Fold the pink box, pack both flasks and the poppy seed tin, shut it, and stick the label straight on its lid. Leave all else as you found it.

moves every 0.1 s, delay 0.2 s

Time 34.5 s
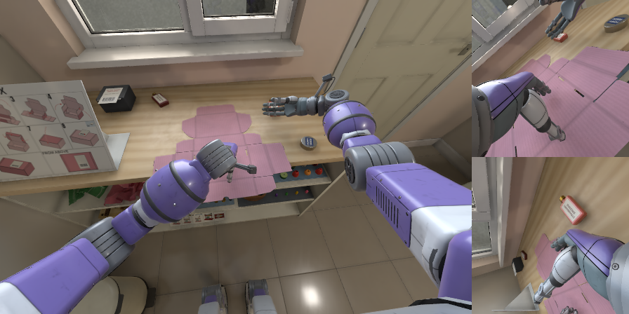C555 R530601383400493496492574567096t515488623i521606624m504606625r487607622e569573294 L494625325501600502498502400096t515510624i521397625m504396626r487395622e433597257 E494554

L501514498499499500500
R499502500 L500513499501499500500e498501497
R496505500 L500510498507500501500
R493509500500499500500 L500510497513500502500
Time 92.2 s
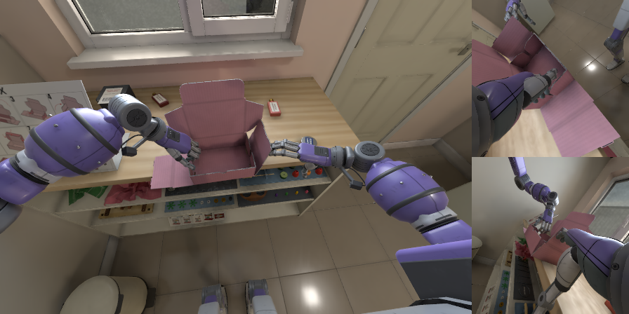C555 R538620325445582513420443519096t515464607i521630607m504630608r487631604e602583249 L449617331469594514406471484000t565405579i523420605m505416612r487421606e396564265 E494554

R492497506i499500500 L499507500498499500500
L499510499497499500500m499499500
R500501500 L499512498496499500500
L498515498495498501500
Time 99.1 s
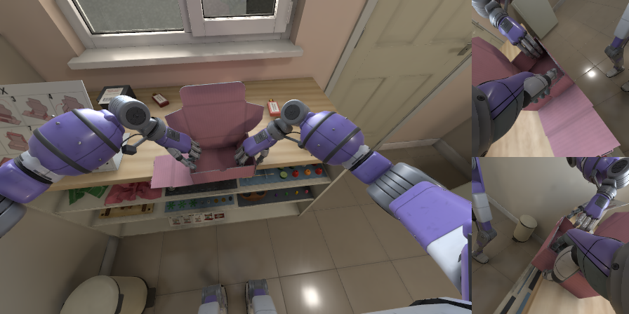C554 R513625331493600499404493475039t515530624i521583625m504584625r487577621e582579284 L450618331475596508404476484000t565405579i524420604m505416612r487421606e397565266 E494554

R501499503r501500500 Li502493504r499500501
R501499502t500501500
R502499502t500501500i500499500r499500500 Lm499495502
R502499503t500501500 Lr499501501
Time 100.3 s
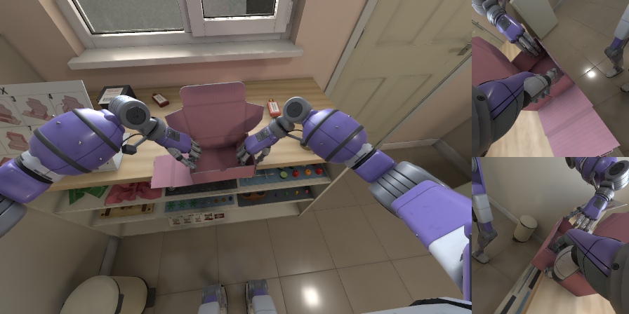C554 R514624332493600498404493475033t515536623i521584625m504583625r488580622e583578284 L450618331475596508404476484000t565405579i523420604m504415611r487421606e397565266 E494554

R501499502 Li501494503
R501498502
hold
R501499503 Li501495503r499500502
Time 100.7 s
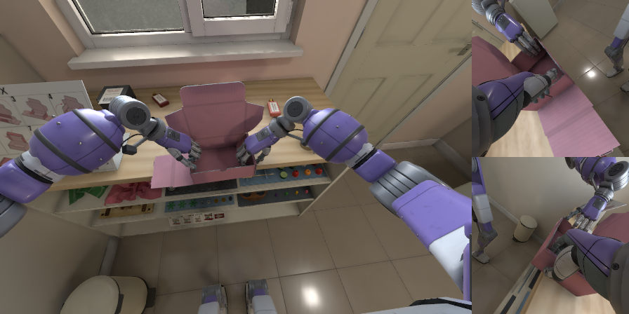C554 R514623332493600498403493475033t515536623i521584625m504583625r488580622e583578284 L450619331475596508404476484000t565405579i523419606m505416611r487422605e397565266 E494554

R501498503
hold
Lm500495502
hold
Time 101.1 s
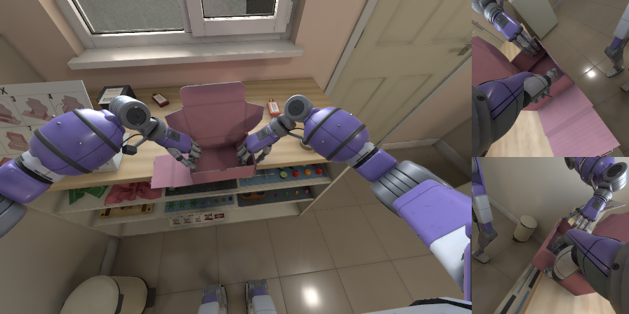C554 R514622332493600499403493475033t515536623i521584625m504583625r488580622e583577284 L450619331474596508404476484000t565405579i523419605m504416611r487422605e397565266 E494554

hold
R500500502 Li502496502
Lm500495503
R499499502 Lr500499503
R499498502
hold
R500499502r500499500
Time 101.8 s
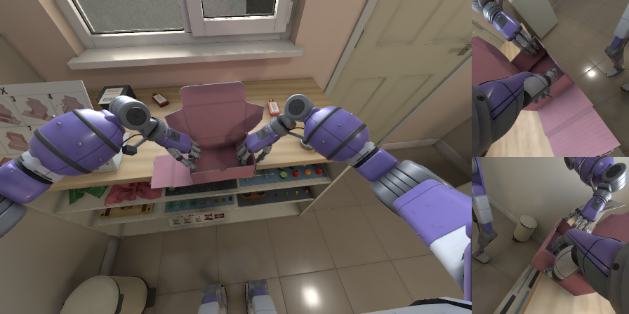C554 R514621332493600499403493475033t515536623i521584625m504583625r488579622e583577284 L450619331474596508404476484000t565405579i523419605m505417611r487423606e397565266 E494554

Li501497502m499494503r499498503
hold
Rr500499500 Lm499493503
Ri500496500
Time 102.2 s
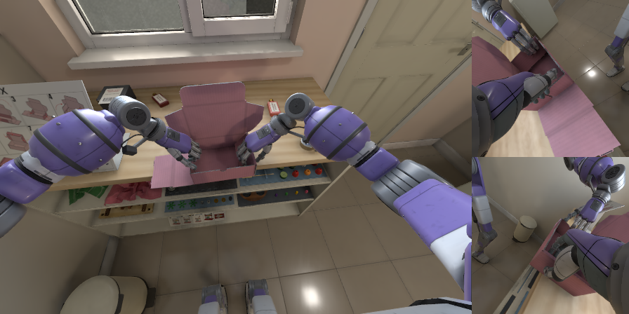C554 R514621332493600499403493475032t515536623i521583625m504583625r488579622e583577284 L450619331474596509404476484000t565405579i523419605m505417611r487422606e397566266 E494554

Lr499497503
hold
Rr500499500 Li501498502m499493503
Lm499493503
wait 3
Lr498497503
hold
hold
Li501497501
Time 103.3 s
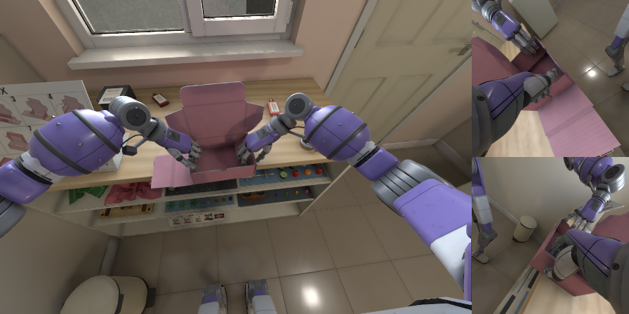C554 R514621332493600499403493475032t515536623i521583625m504583625r488578622e583577284 L450619331474596509404476484000t565405579i523420605m505416611r487422606e397566266 E494554

Lr499497503
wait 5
Li501498501
Lm500494504
hold
hold
Li501499501r499496503
Lm500493504
hold
hold
hold
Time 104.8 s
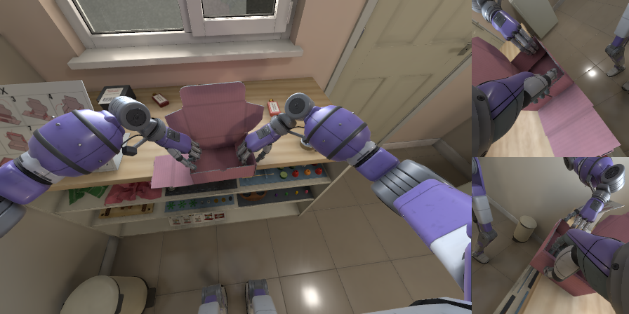C554 R514621332493600499403493475032t515536623i521583625m504583625r488578622e583577284 L450619331474596509404476483000t565405579i523420605m505416611r487422606e397566266 E494554

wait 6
Li501499501
hold
Lr499495503
hold
hold
hold
R497506501
R493511500
R491514499m500499500
R491513499t500501500i500498500r500499500
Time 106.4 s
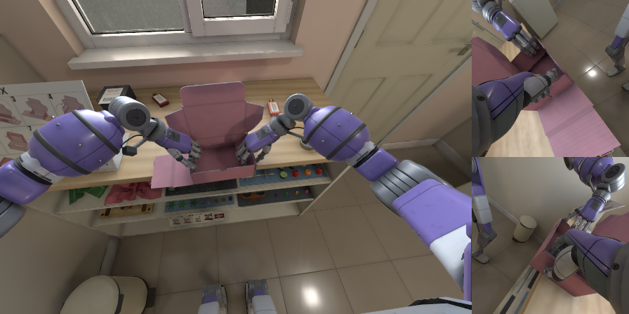C554 R513623332493600499403493475031t515536623i521581625m504582625r488578622e582578284 L450619331474596509404476483000t565405579i523420605m505416611r487422606e397566266 E494554

R493510500t501504499m500498500
Rt501508498
Rt501510497 Lm500494505
Rt501511497i500498500m500499500
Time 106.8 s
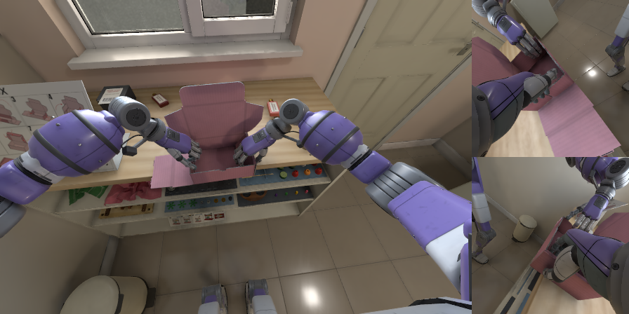C554 R511625332493600499403493475033t515532624i521580625m504581625r488577622e581579284 L450619331474596509404476483000t565405579i523420605m505415611r487422606e397566266 E494554

Rt501512497i500497500 Lr499496504
Rt501513496m500498499
Rt501514496i500496500
Rt501515496 Lr499495503
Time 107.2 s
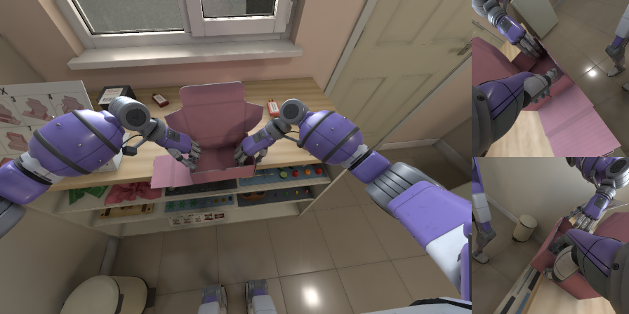C554 R512625332493600499403493475031t515533623i521579625m504579625r488577622e581579284 L450619331474596509404476483000t565405579i523420605m505416611r487422606e397566266 E494554

Rt501515495i500496500
R495504500t501516494i500495499m500499500 Lm500493504
Rt502517494
R495504500t502518494i500494499m500498500r500499500 Lr499494503
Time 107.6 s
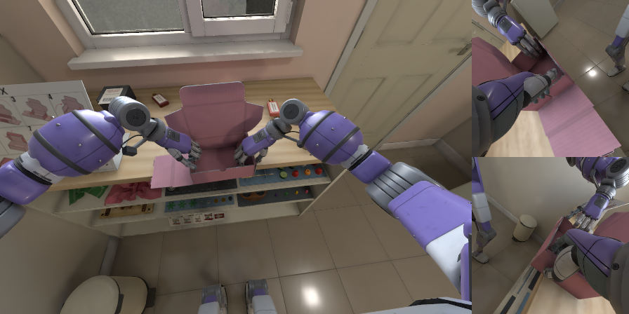C554 R512625332494600499403493475029t515534623i521578625m504578624r488577622e581579284 L450619331474596509404476483000t565405579i523420605m505416611r487422606e397566266 E494554

R496503500t502518494 Lm500493504
R496503501t502519493i500494500
R496503501t502519493i499493500m500499500r500501500 Li500499500
R497503501i499492499 Lr499495502
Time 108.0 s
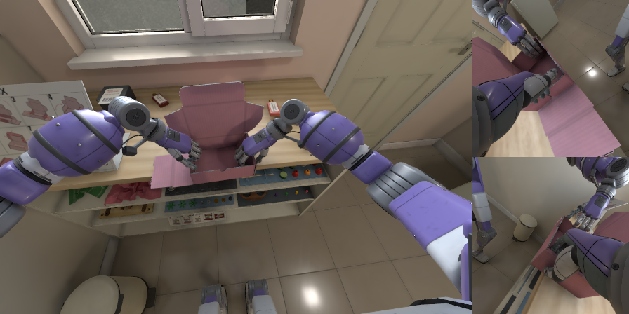C554 R512625332494600499403494475025t515537622i521577625m504577624r488576622e581579284 L450619331474596509404476483000t565405579i523420605m505416611r487422606e397566266 E494554

R497502501t502519492i499492498m500498499
R497501501t503521492i500489498m500496500r500496499
Rt503521491i500488498m500496499
R496499501t503521491i500488498m500496500r500496499
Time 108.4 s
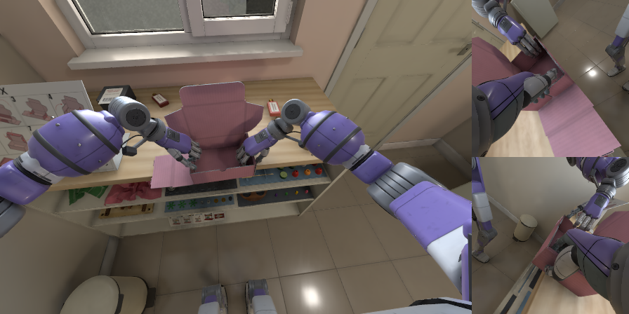C554 R513625332494600499403494475019t515540621i521575625m504575624r488576622e582578284 L450619331474596509404476483000t565405579i523419605m505415611r487422606e397566266 E494554

R497498501t503522490i500486497m500495499r500496500
R498498502t503523490 Lm500494504
R498498502t503524489i499484497m500494499r500497500
R498498502t503525488i499483496m501494498r500496499
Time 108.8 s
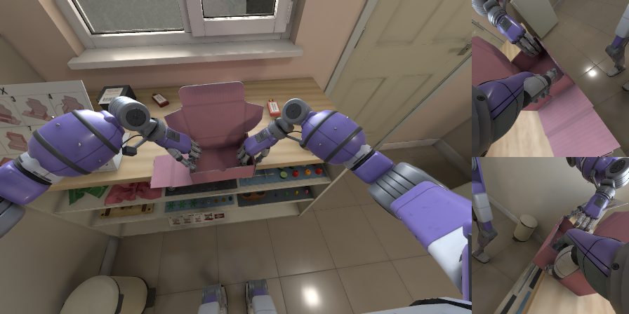C554 R514625332493600499403493475017t516542622i521575625m504574624r488572621e582578284 L450619331474596509404476483000t565405579i523419605m505415611r487421606e397566266 E494554

R499498502t503526487i499481496m501492498 Lm500495504
Rt503526486i500480495
Rt503527486m500491498r500495499 Li501499501
R499500502
